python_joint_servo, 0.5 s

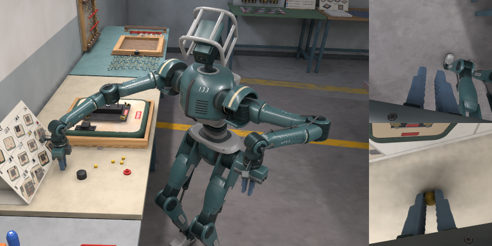R joints 77 28 -91 35 -91 77 52, 620 -337 15, 0 0 -100, -70 -71 0, 15. L joints 72 102 -66 120 97 -94 26, 295 453 187, -1 -1 -100, 11 -99 1, 14. Torso joints 398. Base. Camera 1181 964 1030, -63 -60 -50, -71 71 4
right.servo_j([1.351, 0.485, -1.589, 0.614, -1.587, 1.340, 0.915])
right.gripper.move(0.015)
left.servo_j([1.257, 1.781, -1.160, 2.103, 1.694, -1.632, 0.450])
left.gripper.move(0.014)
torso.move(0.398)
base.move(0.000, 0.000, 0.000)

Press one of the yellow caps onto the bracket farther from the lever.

right.servo_j([1.444, 0.681, -1.587, 0.914, -1.593, 1.432, 1.017])
right.gripper.move(0.000)
left.servo_j([1.258, 1.781, -1.159, 2.104, 1.694, -1.633, 0.451])
